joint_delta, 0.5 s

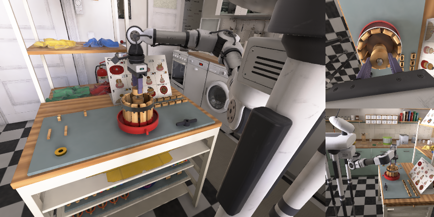R joints 32 109 -84 105 -71 92 -23, 677 181 201, 0 -1 -100, 99 12 0, 45. Torso joints 667. Base. Camera 31 349 477, 79 -37 -49, -39 -92 5

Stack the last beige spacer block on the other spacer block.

R499485479513479481506515 B500500500
